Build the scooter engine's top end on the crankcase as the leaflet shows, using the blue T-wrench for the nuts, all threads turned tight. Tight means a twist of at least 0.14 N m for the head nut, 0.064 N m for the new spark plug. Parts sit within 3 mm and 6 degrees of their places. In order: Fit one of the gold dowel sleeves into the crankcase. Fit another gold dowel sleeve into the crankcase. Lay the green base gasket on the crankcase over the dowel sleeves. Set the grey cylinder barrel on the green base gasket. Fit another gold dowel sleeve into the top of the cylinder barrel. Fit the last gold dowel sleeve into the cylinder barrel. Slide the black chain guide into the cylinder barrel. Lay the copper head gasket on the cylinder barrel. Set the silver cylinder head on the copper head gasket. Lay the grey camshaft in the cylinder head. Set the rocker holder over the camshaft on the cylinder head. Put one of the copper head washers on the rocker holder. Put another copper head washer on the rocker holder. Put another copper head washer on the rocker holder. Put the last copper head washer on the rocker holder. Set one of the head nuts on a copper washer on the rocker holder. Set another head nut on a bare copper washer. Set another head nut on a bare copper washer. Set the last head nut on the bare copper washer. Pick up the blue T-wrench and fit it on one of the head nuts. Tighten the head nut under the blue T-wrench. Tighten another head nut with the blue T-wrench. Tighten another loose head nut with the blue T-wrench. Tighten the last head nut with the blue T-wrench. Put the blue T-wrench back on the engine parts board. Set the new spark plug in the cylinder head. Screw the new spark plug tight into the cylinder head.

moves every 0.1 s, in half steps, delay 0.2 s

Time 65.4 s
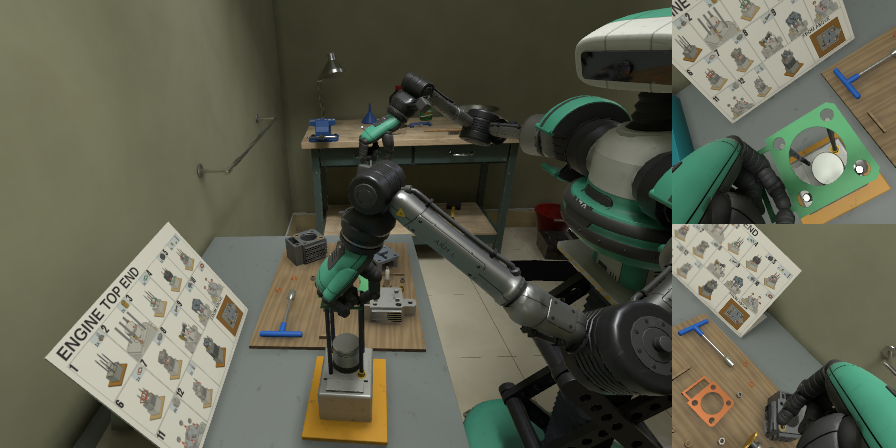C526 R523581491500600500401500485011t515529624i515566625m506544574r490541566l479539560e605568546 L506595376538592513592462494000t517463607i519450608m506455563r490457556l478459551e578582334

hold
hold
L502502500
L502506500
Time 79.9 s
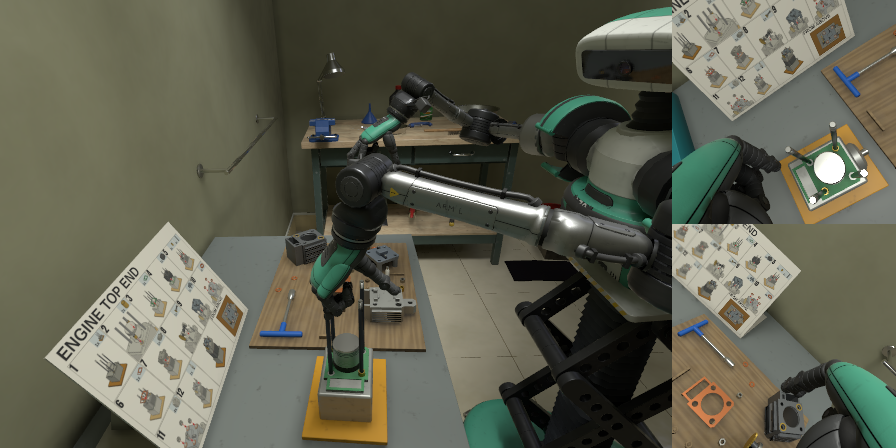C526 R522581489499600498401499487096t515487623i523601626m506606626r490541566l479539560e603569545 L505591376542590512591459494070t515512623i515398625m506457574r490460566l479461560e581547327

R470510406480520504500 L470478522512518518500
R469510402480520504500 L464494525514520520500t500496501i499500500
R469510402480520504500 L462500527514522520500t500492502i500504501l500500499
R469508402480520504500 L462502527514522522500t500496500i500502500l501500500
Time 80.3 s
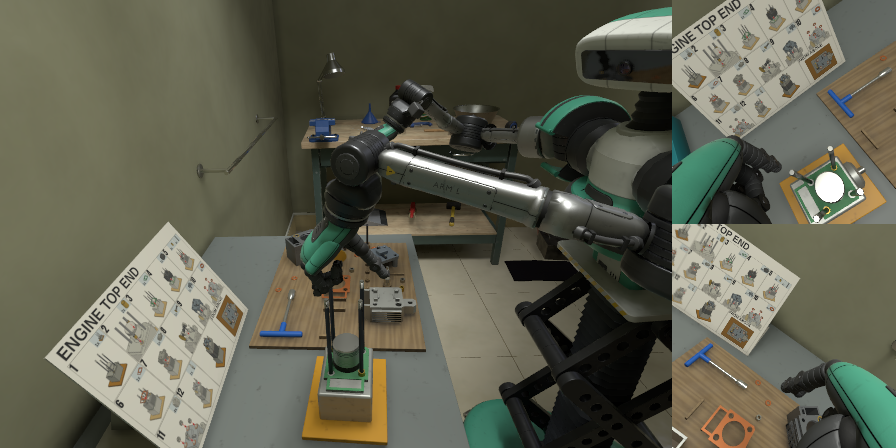C526 R516583470497599485400497501096t515487623i523601626m506606626r490541566l479539560e591573535 L499585380534593514593468482067t515510624i515398625m506457574r490460566l479461560e580547329

R469510402480520504500e452510440 L462502527514522522500t500494501i500504501
R469510402481522506500e455508437 L464502525514520522500t500485501i500514502m500500497r500500498l500499498
R469510402481522506500e459510433 L466508525514520520500t500499500i500502500m500499500r499500500l500499500
R469510400478520504500 L472520522513516516500t500492501i500509501m500500499r500500499l500500499
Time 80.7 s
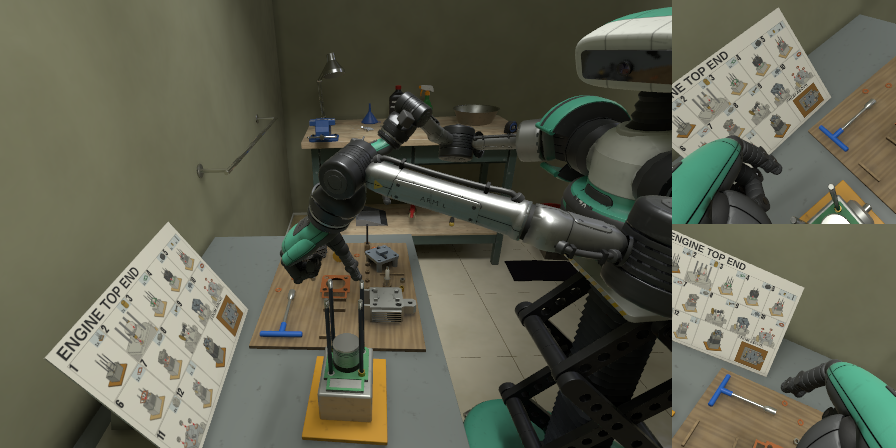C526 R509585448492596472402496517096t515487623i523601626m506606626r490541566l479539560e580575522 L490585386523596519592485464057t515502625i515403626m506457574r490460566l479461560e577551332

R469510400478520504500 L484532513508510511500t500507498i500493498m500500502r500500501l500500501
R469512402480522504500 L495534505t500498500i500501500m500500501
R472512406480522504500 L502520500t500490500i501509500m500500498r500500498l500500498
R475510411483520505500e482502424 Lt499505499i500497499m500500501r500500501l500500501
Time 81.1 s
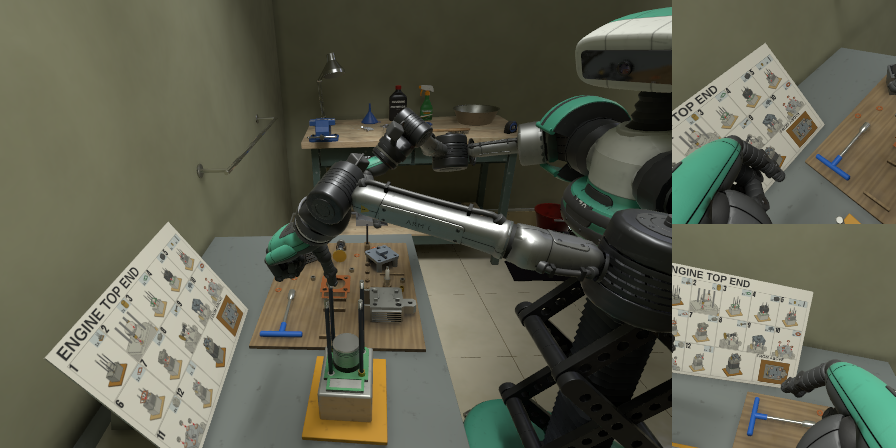C526 R502587426484590460406498533096t515487623i523601626m506606626r490541566l479539560e573578504 L485591390515596524589497454051t515497625i515408626m506456574r490460565l479461559e576555333

R480506428487514505500 Lm500500501r500500501
R485504452491510504500 L500500500t500510499
R492504477494506501500
hold
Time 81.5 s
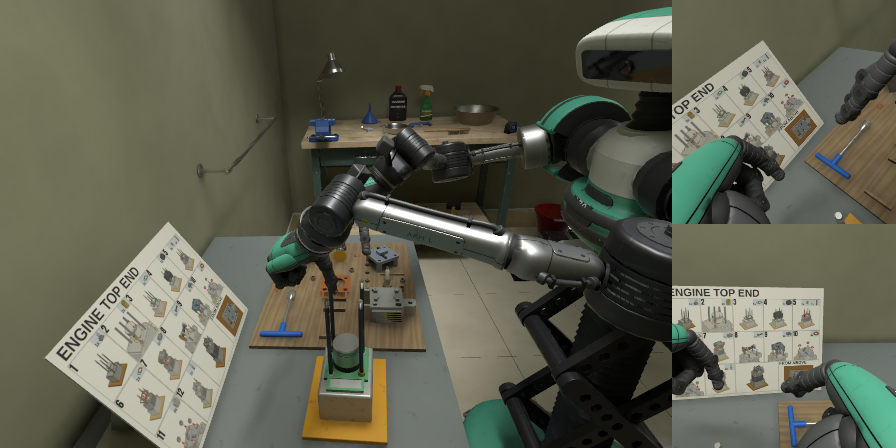C526 R497589408476585453410500544096t515487623i523601626m506606626r490541566l479539560e570578490 L485592389515596524589498454055t515501624i515405626m506456574r490460566l478461560e576556332

hold
hold
hold
hold
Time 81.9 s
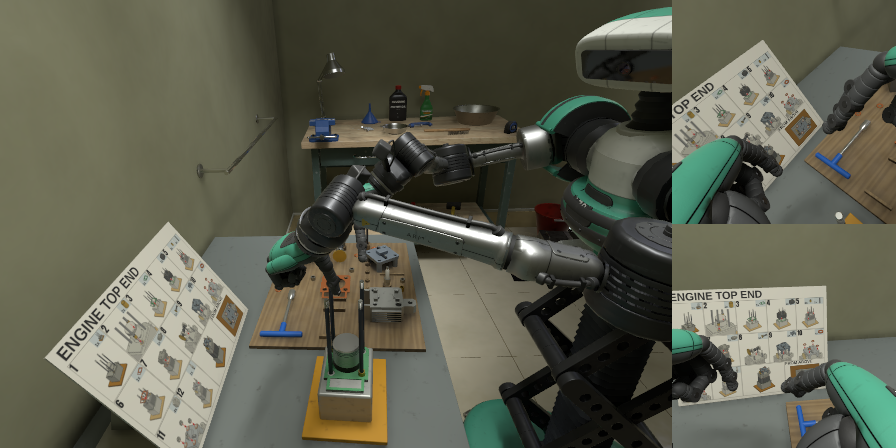C526 R496589407475584452411500546096t515487623i523601626m506606626r490541566l479539560e570578490 L485592390515596524589498454057t515503624i515404625m506456574r490460566l478461560e576556332

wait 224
L507490503500502502500
R500498498 L511482504501502504500
L509486502
L504494499
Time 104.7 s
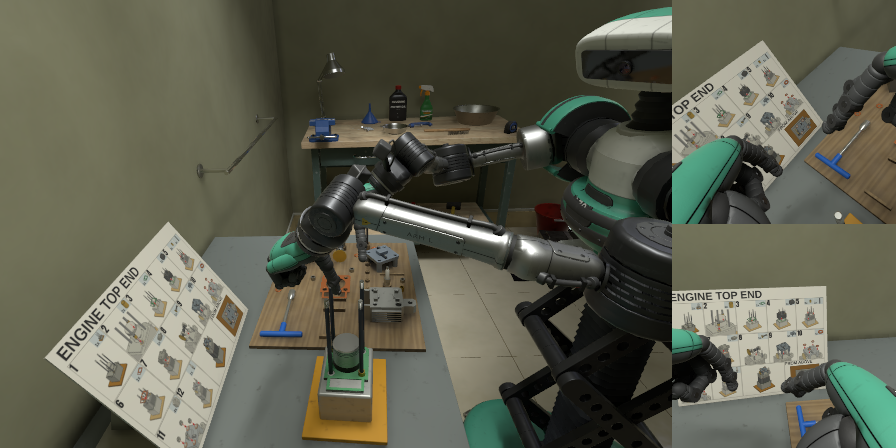C526 R496589407475584452411500546096t515487623i523601626m506606626r490541566l479539560e570578489 L486591390514596524588498453057t515503624i515404625m506456574r490460566l478461560e577555331

hold
hold
hold
hold
hold
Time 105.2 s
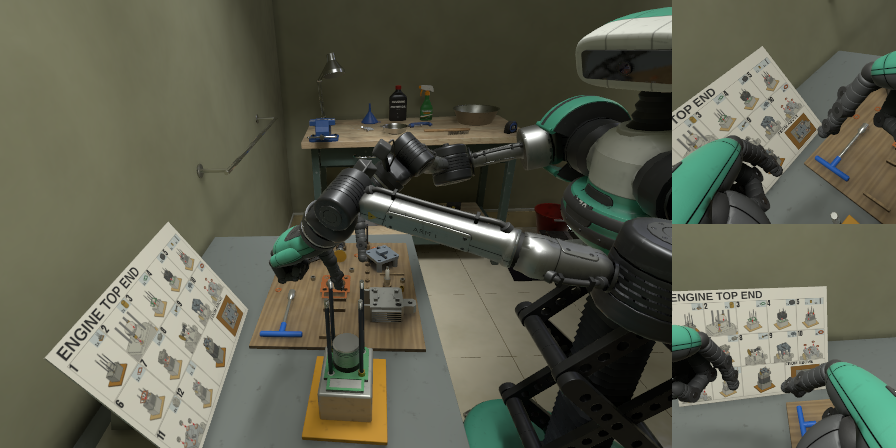C526 R496589406475584452411500546096t515487623i523601626m506606626r490541566l479539560e570578489 L487590390514596524588499453057t515503624i515404625m506456574r490460566l478461560e577555331

hold
B501499498
B505496489
B511492476
B518487462
B523483450
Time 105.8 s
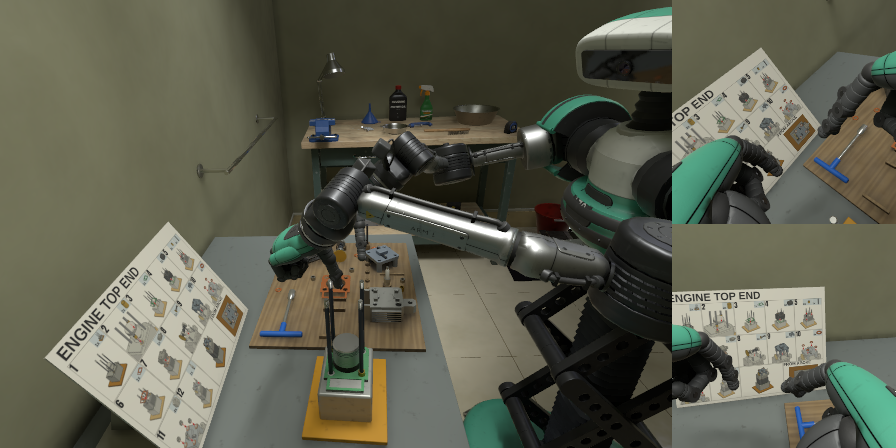C526 R495589410474584452412500548096t515487623i523601626m506606626r490541566l479539560e570578494 L485590394514596524587500451058t515503624i515404625m506456574r490460566l478461560e571555335

B527479439
B531476432
B533475428
L503498504 B532474426
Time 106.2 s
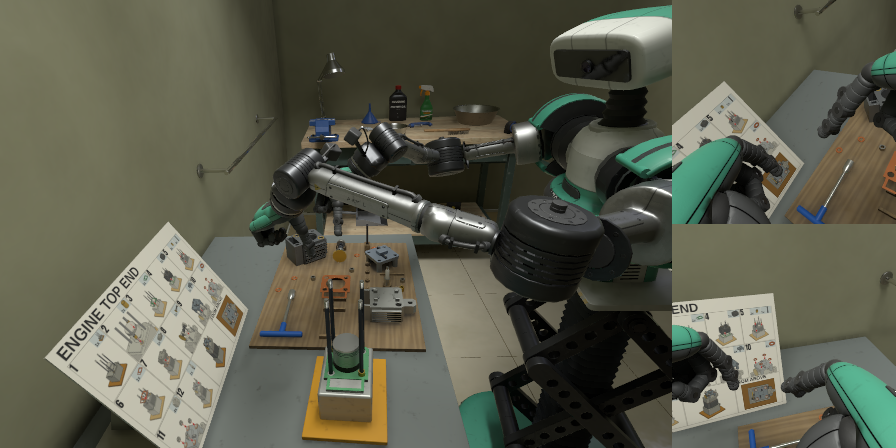C526 R484589444467584457421500562096t515487623i523601626m506606626r490541566l479539560e572578516 L471590430518596522578499438058t515503624i515404625m506456574r490460566l478461560e545555359

B532475428
B530477433
B527480441
B522483452
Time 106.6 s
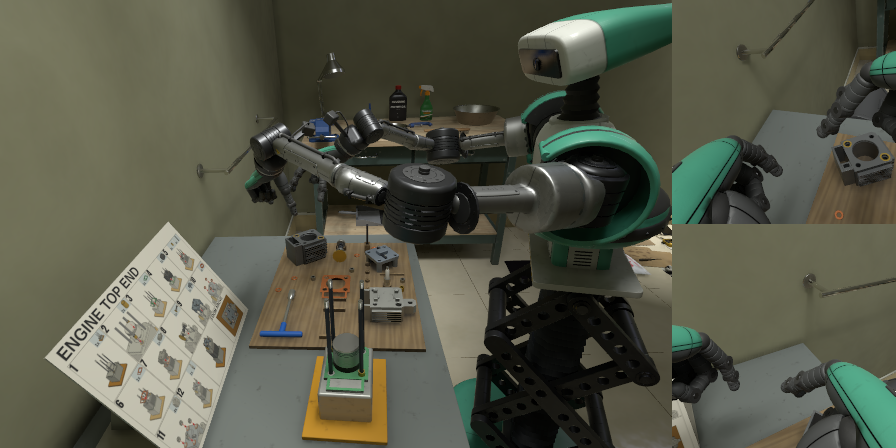C526 R478589492458584465436500577096t515487623i523601626m506606626r490541566l479539560e579578542 L463590480522596517563499422057t515503624i515404625m506456574r490460566l478461560e521555394

B516488464
B510493478
hold
hold
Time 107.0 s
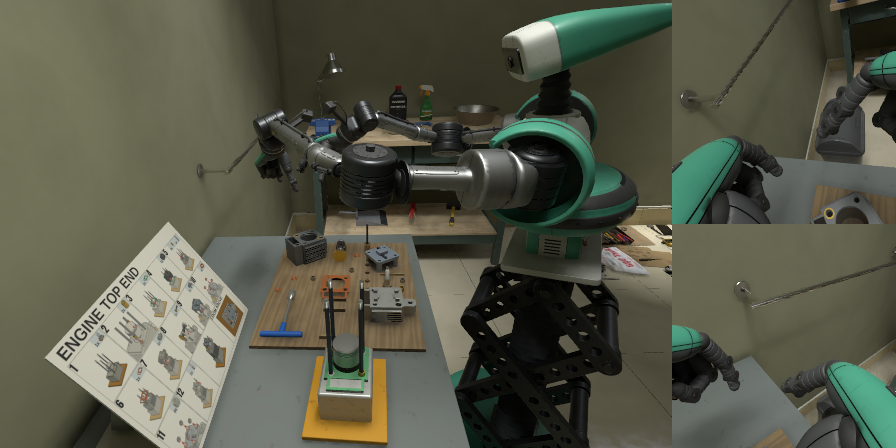C526 R480590521454584470447501585096t515487623i523601626m506606626r490541566l479539560e586578555 L464590512524596513552499415057t515503624i515404625m506456574r490460566l478461560e511555415

hold
hold
hold
hold
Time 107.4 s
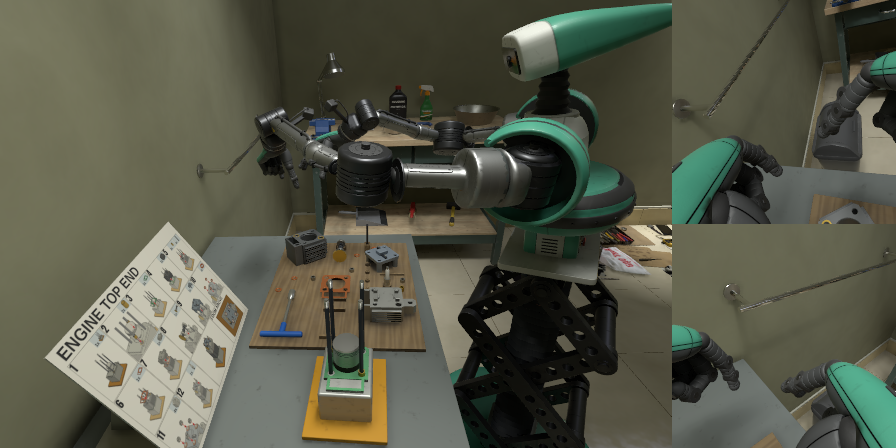C526 R480589521454584471447500585096t515487623i523601626m506606626r490541566l479539560e586578555 L464590512524596514552499414057t515503624i515404625m506456574r490460566l478461560e511555415

hold
hold
hold
hold
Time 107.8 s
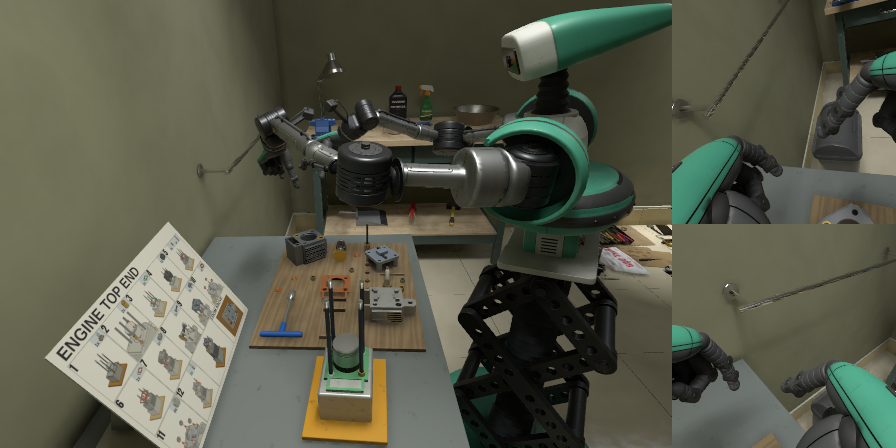C526 R480589521454584471447500585096t515487623i523601626m506606626r490541566l479539560e586578555 L464590512524596514552499414057t515503624i515404625m506456574r490460566l478461560e511555415

hold
hold
hold
hold
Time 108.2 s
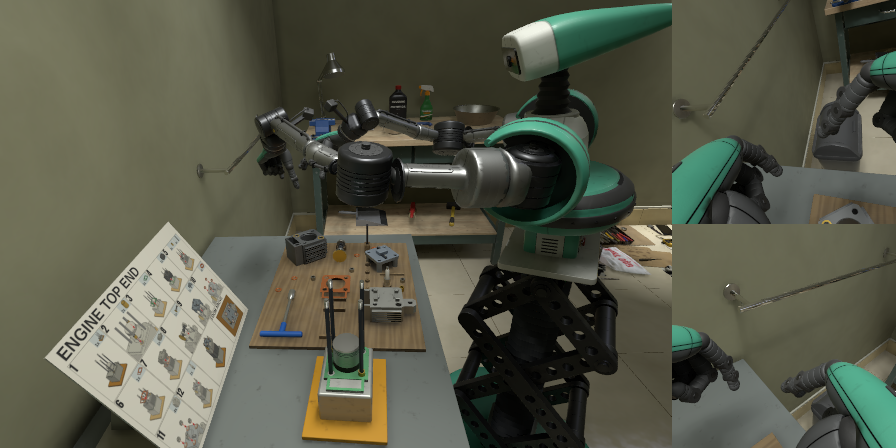C526 R480589521454584471447500585096t515487623i523601626m506606626r490541566l479539560e586578555 L464590512524596514552499414057t515503624i515404625m506456574r490460566l478461560e511555415

R502520500 L502520500
R502544500 L502544500
R500574500 L500572500
R500592500 L500592500
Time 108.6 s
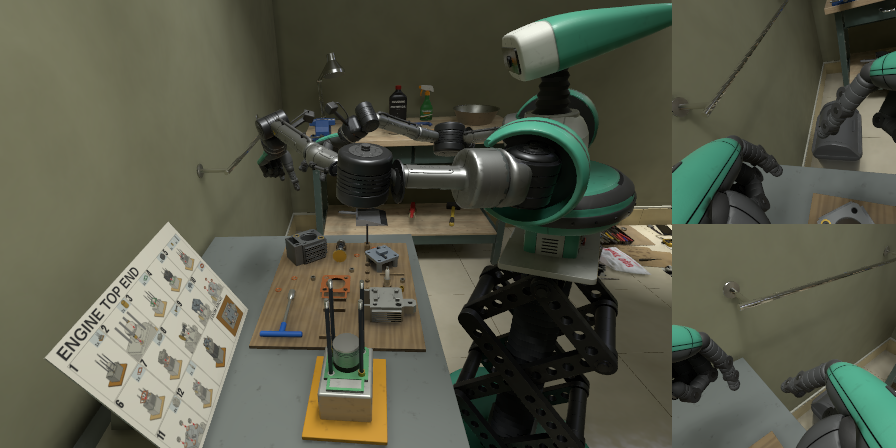C526 R480594521454584471447500585096t515487623i523601626m506606626r490541566l479539560e587580555 L464595512524596514552499414057t515503624i515404625m506456574r490460566l478461560e510557414

R500604502e518542501 L502606498e501538496
R502608502e518540499 L502608498e502538498
R504606501e517542495 L502606500e503540504
R504600499500502500500e514540489 L504600499
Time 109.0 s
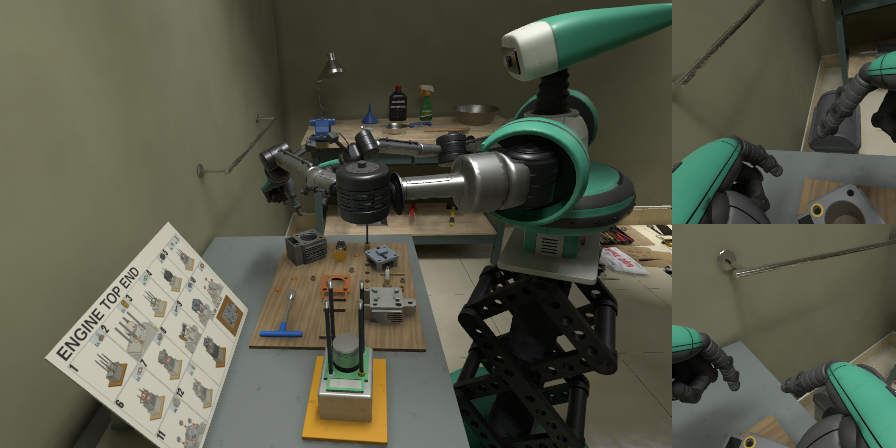C526 R480615521454584471447500585096t515487623i523601626m506606626r490541566l479539560e590590555 L464616512524596514552499414057t515503624i515404625m506456574r490460566l478461560e510565414

R502580500e510530490 L502578500500500502500
R500556500e507520493 L500554500
R502528500 L500528500
hold
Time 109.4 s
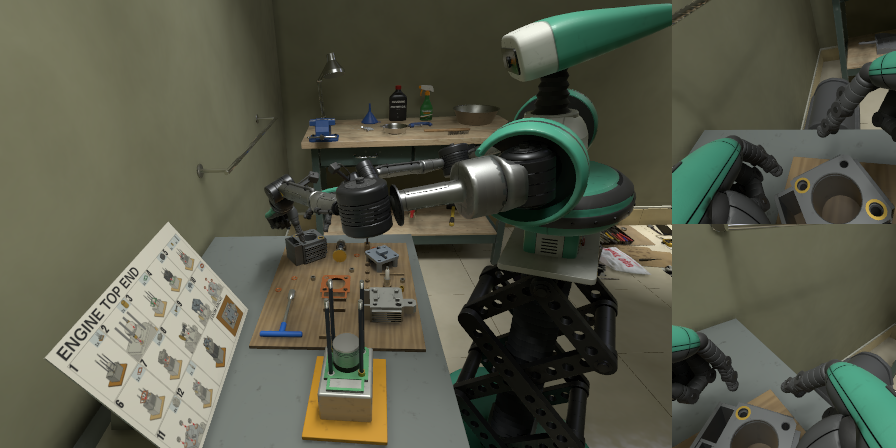C526 R481633521454584471448500585096t515487623i523601626m506606626r490541566l479539560e593596553 L464634512524596514551499414057t515503624i515404625m506456574r490460566l478461560e511573416

hold
L502498500
hold
hold
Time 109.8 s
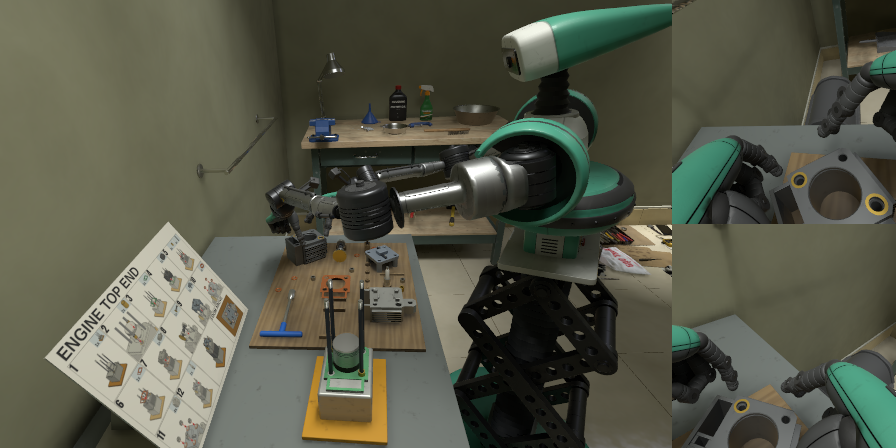C526 R481634521454584471448500585096t515487623i523601626m506606626r490541566l479539560e593597553 L464635512524596514552500414057t515503624i515404625m506456574r490460566l478461560e511573416

hold
L500498500
R500498502
L500498502
hold
L500498500
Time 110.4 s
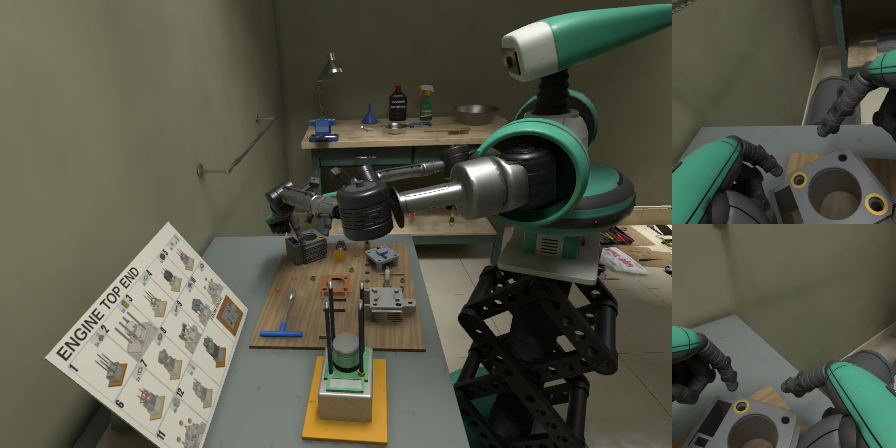C526 R481634521454584471448500585096t515487623i523601626m506606626r490541566l479539560e593597553 L464635512524596514552500414057t515503624i515404625m506456574r490460566l478461560e511573416

hold
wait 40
R496512499500498500500 L494514503
R493526495 L491526504
R495534495 L494534503
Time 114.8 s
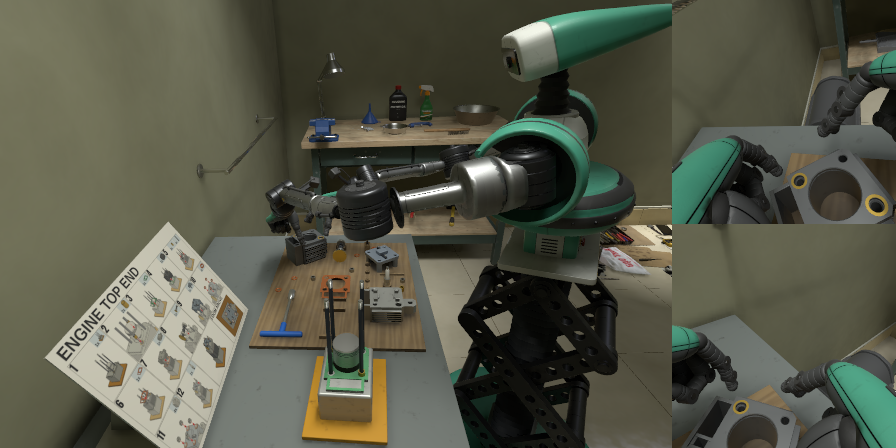C526 R481634521454584471448500585096t515487623i523601626m506606626r490541566l479539560e593597553 L464635512524596514552500414057t515503624i515404625m506456574r490460566l478461560e511573416

R498532498 L498532500502500500500
R500528500 L500526500
R502524500 L502520500500500500500
R500518500
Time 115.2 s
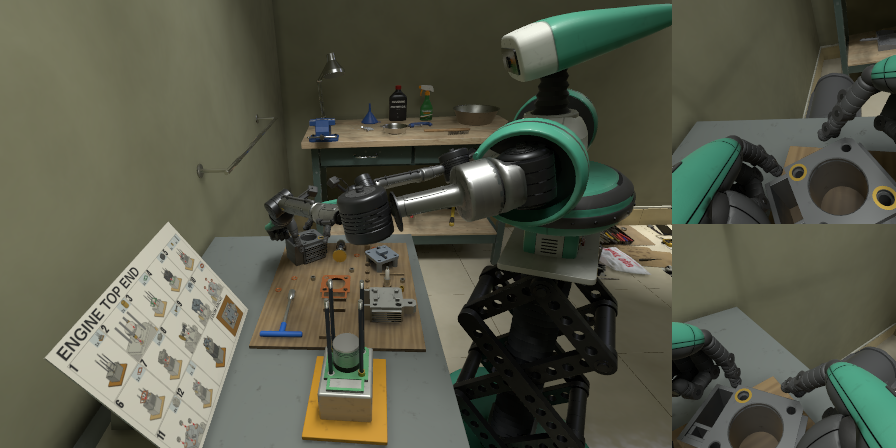C526 R480641521454584471447500585096t515487623i523601626m506606626r490541566l479539560e593599551 L463642513524596515552500414057t515503624i515404625m506456574r490460566l478461560e512577419

R500516500i500505498
L500500500
Ri500505498
hold
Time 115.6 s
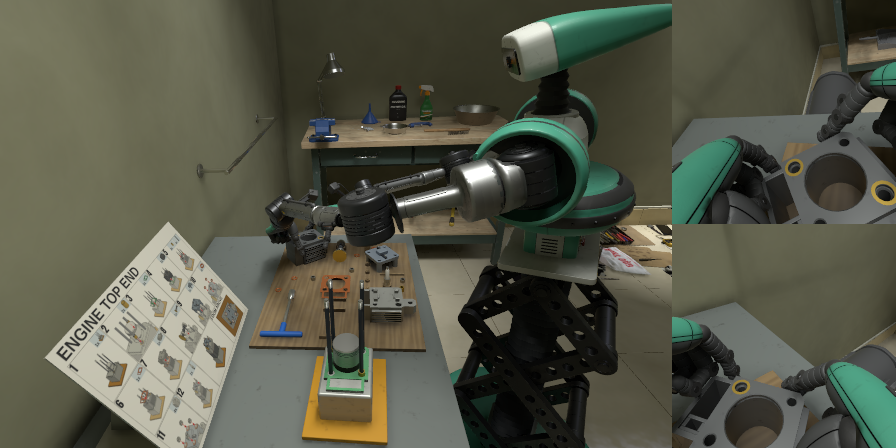C526 R480645521454584471447500585096t515487623i524604625m506606626r490541566l479539560e593601549 L463644513524596514552500414057t515503624i515404625m506456574r490460566l478461560e512578419

Rt500508502i500501500m500497500 Lt500498500i500503500
Rt500510501m500495499 Lt500495500i500506500
Ri500499500m500496500
Rt499503500i499500500m500495500 Lt500496500i500505500
Rt500515502i499493502m500492501r500500499l500500499 Lt500496500i500506500
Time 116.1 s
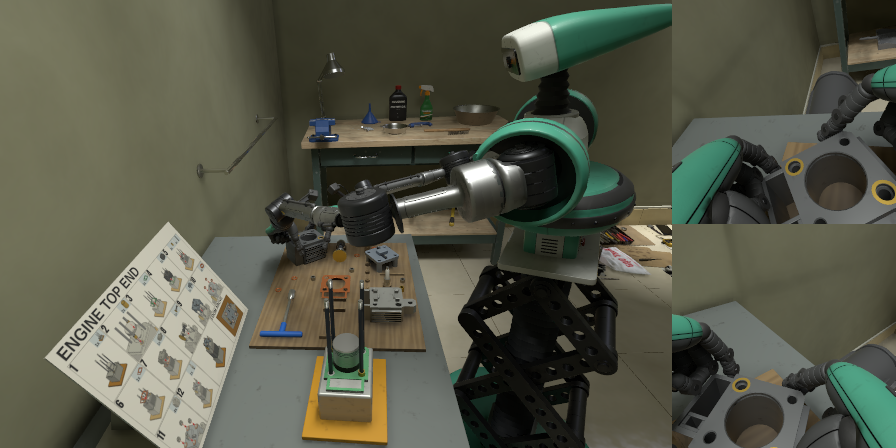C526 R480645520454584471447500585094t516495624i524605624m506603625r490541566l479539560e593601549 L463644513524596514552500414052t515499625i515409625m506456574r490460566l478461560e512578419

Rt501533501i499485504m500484500r500500497l500500497 Lt500496500i500506500
Rt502547497i499478504m500476499 Lt500496500i500506500
Rr500500497l501500497 Lt500496500i500501500
Rt502546495i499477504m500475499r500500497 Lt500496500
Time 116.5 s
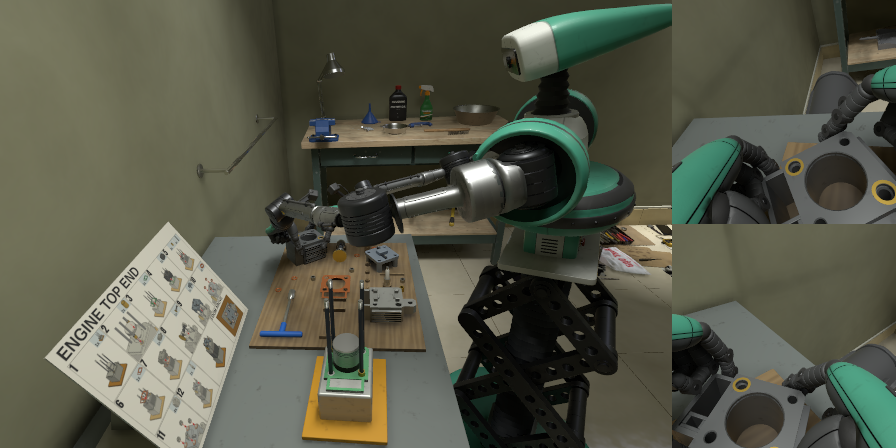C526 R480645520454584471447500585090t515498625i523604625m506602625r490540564l479540558e593601549 L463644513524596514552500414044t515494625i515414625m506456574r490460566l478461560e512578419

Ri499478504l500500498 Lt500501500i500501500
Rr500500497l500500498 Lt500486499i501518499m500500499r500500499l501500498
Lt502469495i503533494m500500497r500500497
Rt503546495r499500497l500501498 Lt503457489i505544488l501500497
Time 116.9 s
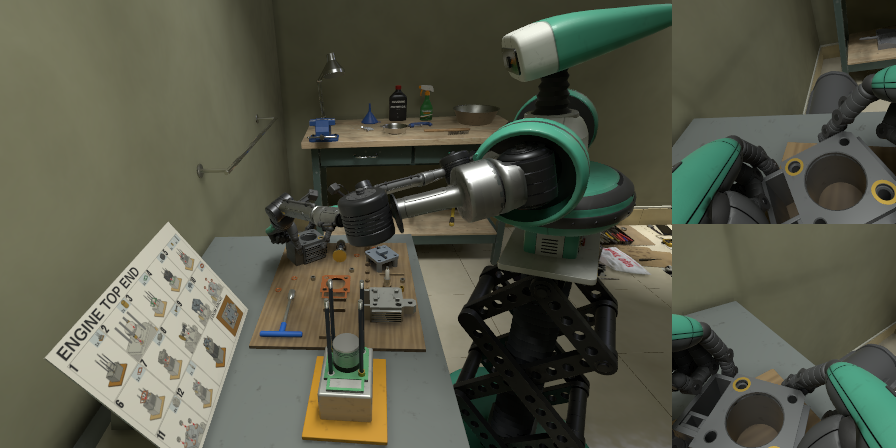C526 R480645520454584471447500585089t515498625i524603625m506601625r491540560l479540554e593601549 L463644513524596514552500414040t515491624i515415625m506456574r490460565l479461559e512578419

Lt503458490m500500497r500500497
Lt503457488i505545487m500500497r500500497l501500497
Rr500501499l500501498 Lm500500497r500500497
Lm500500497r500500497l500500498
Lm500500497r500500497l500500498
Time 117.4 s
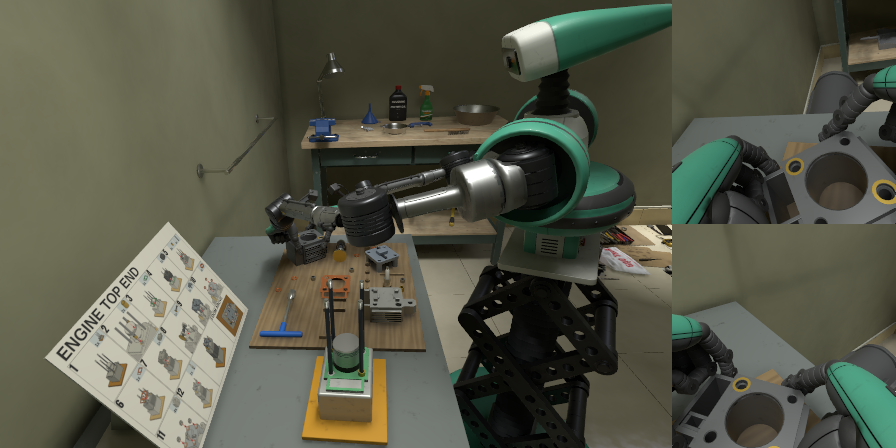C526 R480645520454584471447500585089t515498625i524603625m506601625r490540558l478541553e593601549 L463644513524596514552500414039t515489624i515415625m506456569r490460561l479461556e512578419

Rr500501499
L500498500m500500497r500499498l500499498
R500494500 L500494500
R500488500i498478504r500502499 L500488500
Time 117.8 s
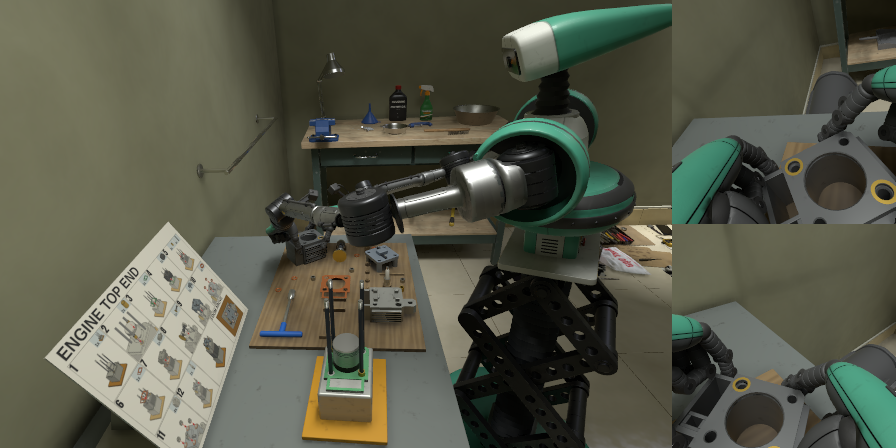C526 R480645520454584471447500585089t516498625i524603625m506601625r490542556l478541551e593601549 L463644513524596514552500414039t515489624i514415625m506456565r490460558l479460553e512578419

R500482500 L500482500m500499498r499499499l500499499
R500474500 L500472500
R502460500e498482511 L500460500
R504450499500498502500e496478513 L502452500r500499499
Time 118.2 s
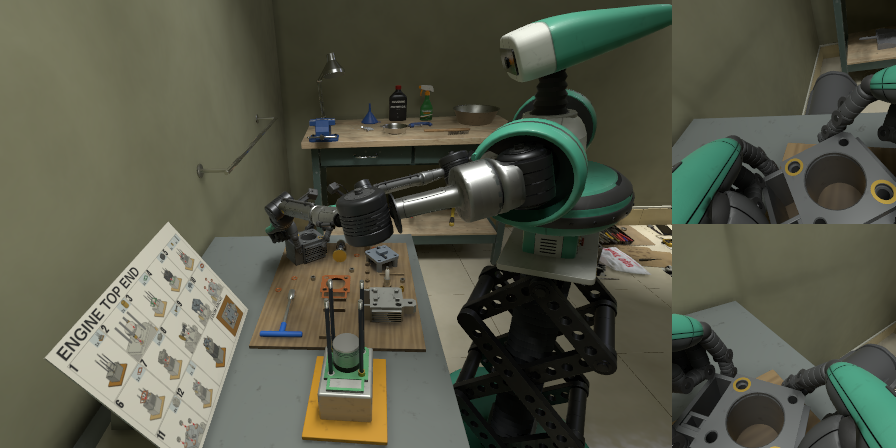C526 R479644521454584471447501585089t514499625i523603625m506602626r490543556l478541551e593600550 L463642513525596514552499414039t515489624i514415625m506455563r490459557l478459552e512577418

R506446501t505545495m500474498 L502448498
R506454499 L504456497
R504470499 L502470498
hold
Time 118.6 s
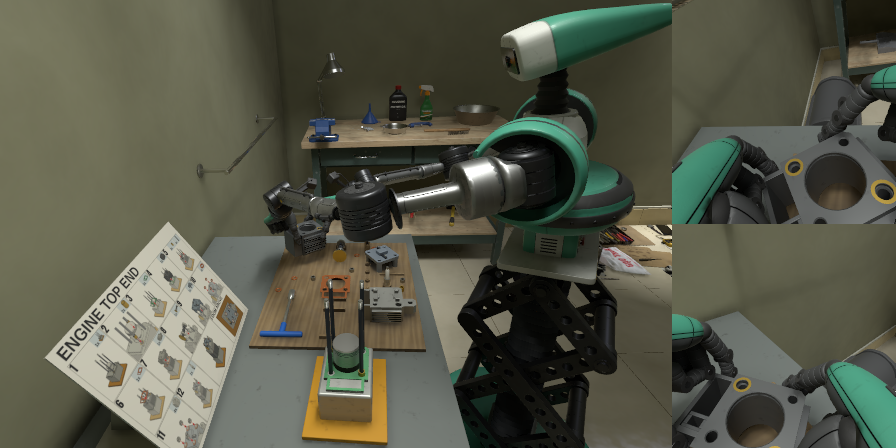C526 R480635521454584471447500585089t515499625i523603625m506602626r490543556l478541551e593597552 L463634513524596514552500414039t515489624i514415625m506455562r490458556l478459551e511574417

hold
R504472501 L502472500
R506448501 L502450500
R506424499 L502426498e496466491
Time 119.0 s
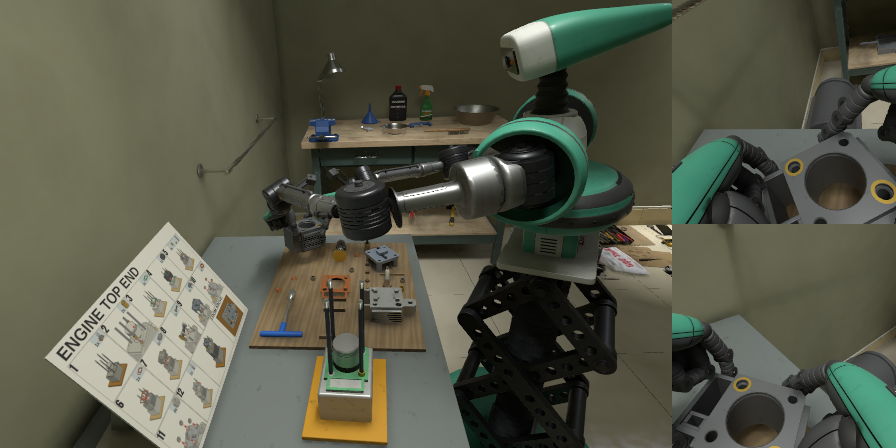C526 R479633521454584470447501584089t515499625i523603625m506602626r490543556l478541551e592596552 L463632513525596514552499414039t515489624i514416625m506455562r490458556l478459551e511573417

R507412497 L503414495e496460491
R507402497 L503404495e498460488
R509404494e485462509 L505404493e498464488
R515410483e485464505 L511408482e500466480
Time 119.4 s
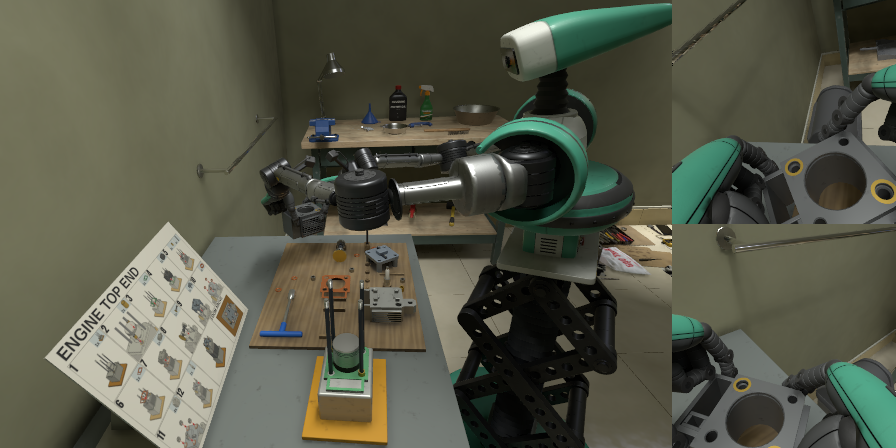C526 R480617521454584471447500585088t515499625i523603625m506602625r490543556l478541551e590591554 L463616513524596514552500414039t515489624i514416625m506455562r490458556l478459551e510565415

R519410472e486466501 L515410471e504466467
R529418458e485470495 L524418457e506470454
R535424449e484474493 L529426448e510476445
R538430444e481476487 L532430443e513478441
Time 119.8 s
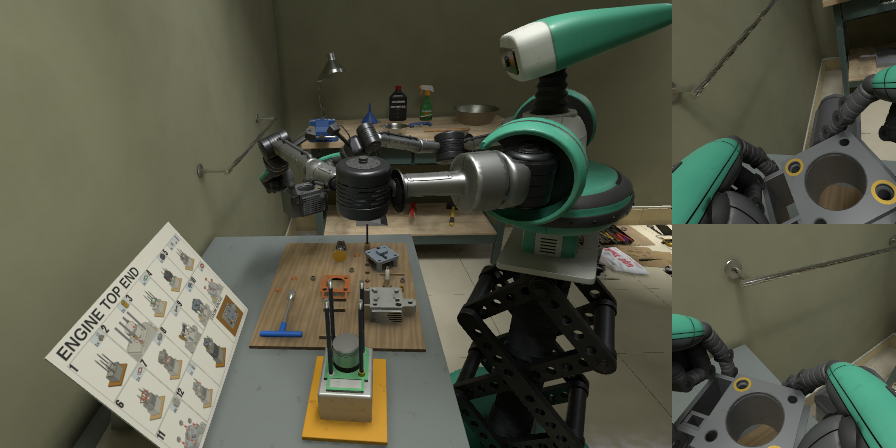C526 R483600515454584471447500585088t515499625i523604625m506602625r490543556l478541551e587584554 L466598507524596514552500414039t515490624i514416625m506455562r490458556l478459551e511559408

R538432442500500498500e481476483 L534432441e515482440
R538434442e478472480 L534434441500502500500e517484442
R538434442e478468480 L534436441e520486445
R540434442e479454486 L534436441e521488449
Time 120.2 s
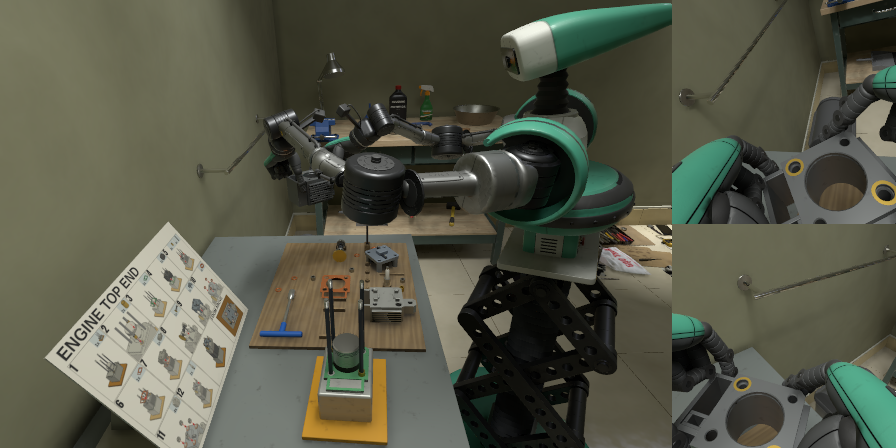C526 R490587503454584471447500585088t516499625i523604625m506602625r490543556l478541551e583579550 L472585495524596514551500414039t515490624i515416625m506455562r490458556l478459551e515555395

R538436444e482438491 L534436443e522490453
R534446453500500500500e489436496 L528446452502500498500e519492462
R526458467e493446495 L520460464
R515474483e498470498 L511476482
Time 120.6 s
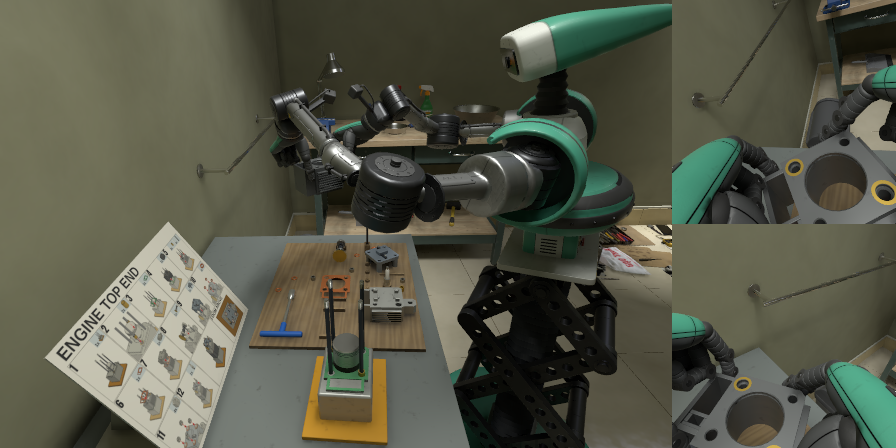C526 R496576493454584472448500585088t516499625i523604625m506602625r490543556l478541551e580571548 L478575485524596514551500414039t515490624i515416625m506455562r490458556l478459551e518553387

Re500490500 L505488493
hold
hold
hold
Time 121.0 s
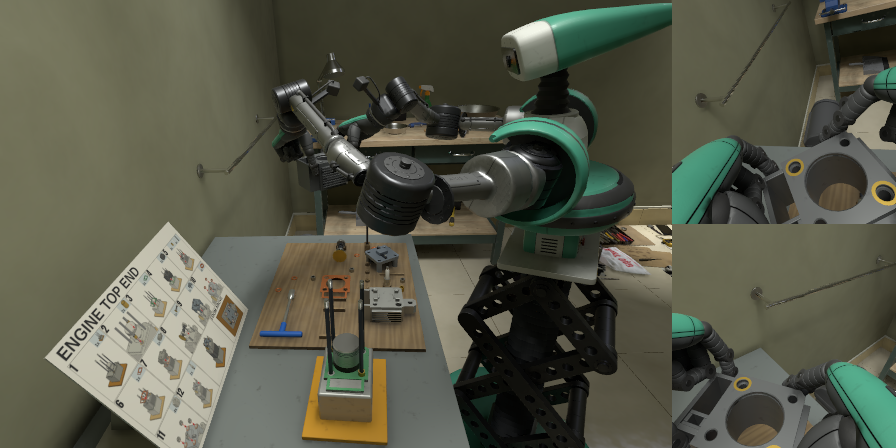C526 R498573489454584472448500585088t516499625i523604625m506602625r490543556l478541551e579564547 L480572481525596514551499414039t515490624i515416625m506455562r490458556l478459551e520552383

R506492501 L502494500500500502500 B500499505
Rt502545495 B499498514
B497496525
B496495535
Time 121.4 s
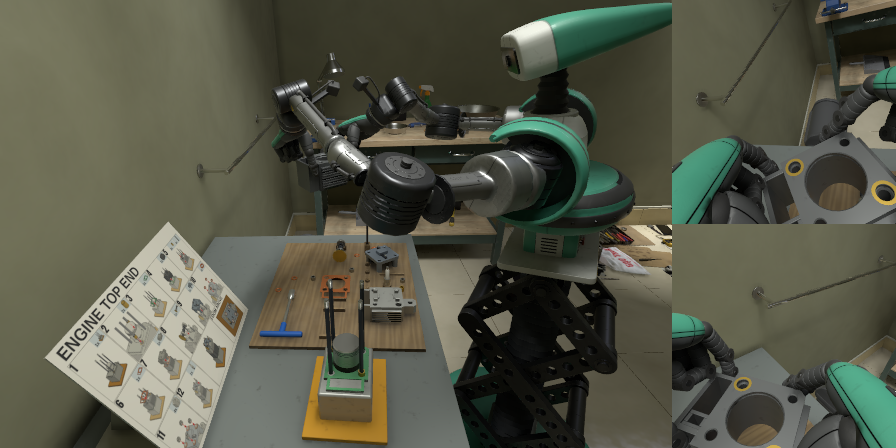C526 R497573488454584471446500584088t516499625i523604625m505602625r490543556l478541551e577564547 L480572479525596514552499415039t515490624i515416625m506455562r490458556l478459551e522552382

B495493544
B494492553
B493491561
B493490567
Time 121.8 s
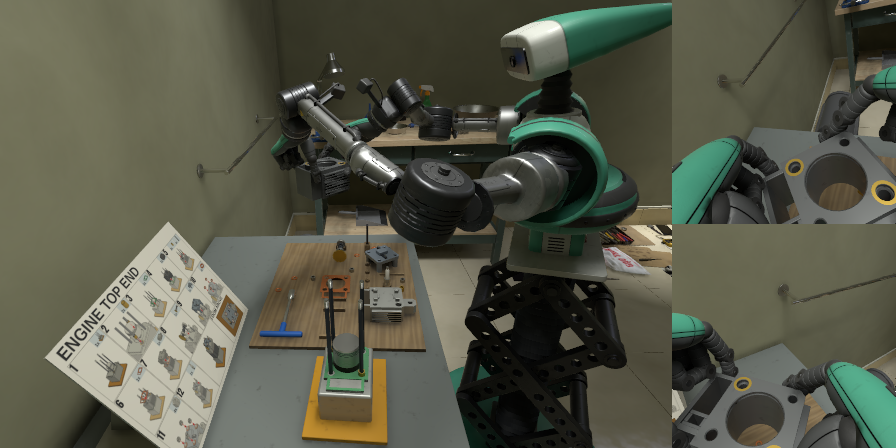C526 R498573475458584466438500578088t516499625i523604625m505602625r490543556l478541551e572564543 L482572465523596517561499421039t515490624i515416625m506455562r490458556l478459551e531552375

B492489573
B492488577
Rt501545495 B492488579
B492488580
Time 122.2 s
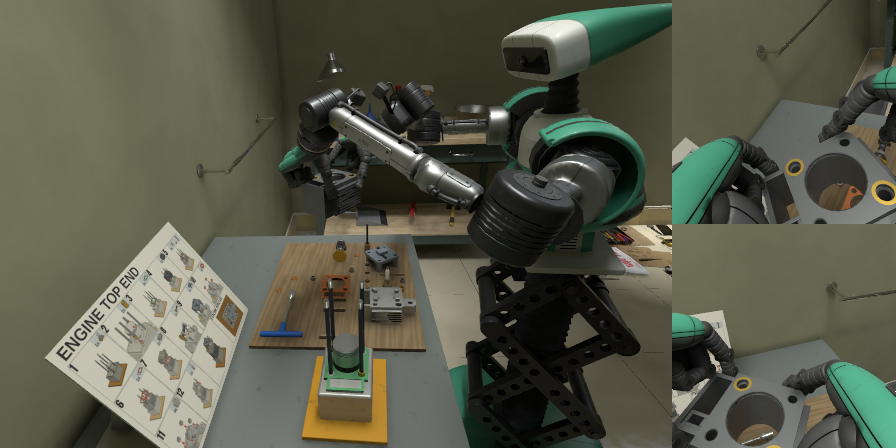C526 R504573448467584457421500561088t516499625i523604625m505602625r490543556l478541551e559564531 L491572435518596522578499437039t515490624i515416625m506455562r490458556l478459551e563552357

B491488580
B491488578
B492488575
B493489571
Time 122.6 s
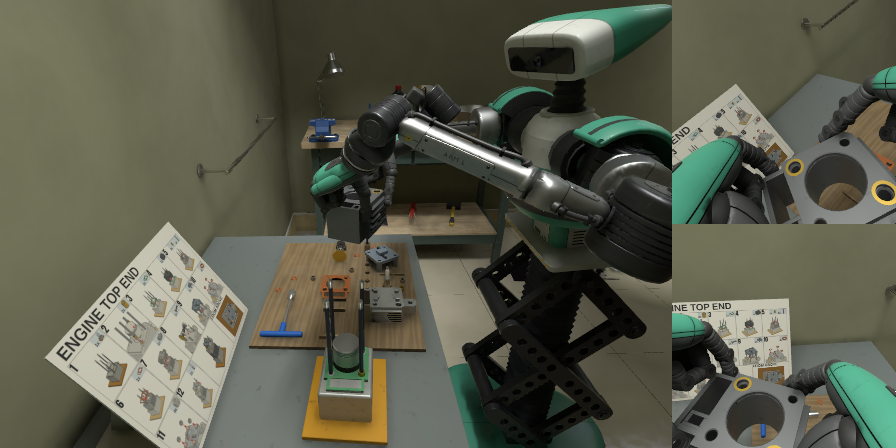C526 R514573426477584451410500543088t516499625i523604625m505602625r490543556l478541551e552564521 L504572410513596525589499455039t515490624i515416625m506455562r490458556l478459551e587552351

B493490565
B494491557
L500494500 B495492549
B496494541
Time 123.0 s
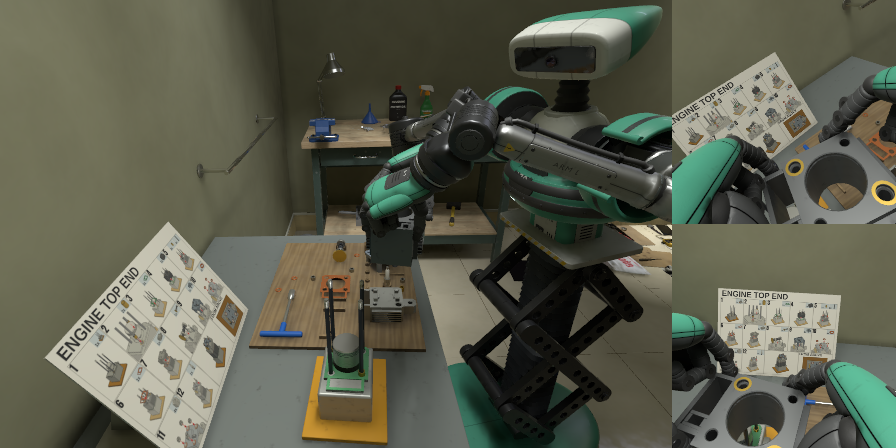C526 R530573406488584447402500522088t515499625i523604625m505602625r490543556l478541551e545564504 L524572388507596527597499476039t515490624i515416625m506455562r490458556l478459551e622552349

B496496531
B497497521
B499499510
hold
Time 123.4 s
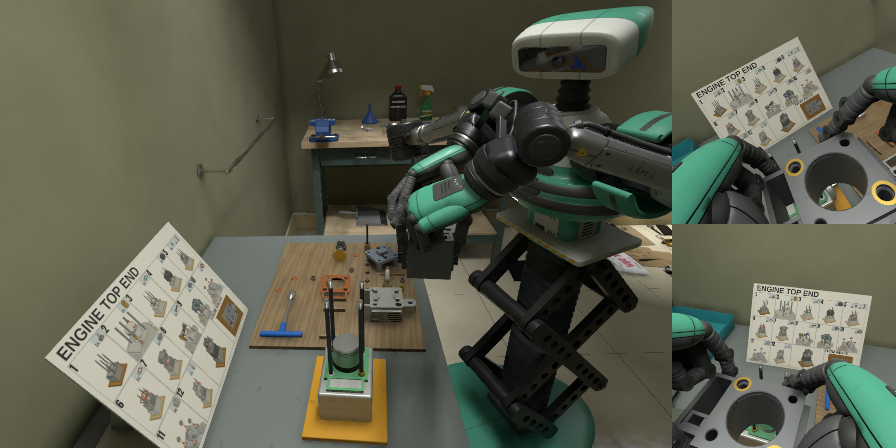C526 R539573398493584446401500512088t515499625i523604625m505602625r490543556l478541551e544564498 L534572380505596528599499486039t515490624i515416625m506455562r490458556l478459551e635552350

hold
hold
hold
hold
